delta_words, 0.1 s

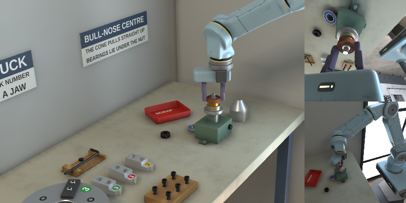R 175 549 1303, 0 100 0, 100 0 -6, 41. Camera 680, -2 39 92, 100 5 0

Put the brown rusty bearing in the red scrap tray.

R up 7 tipaway 0 close 9
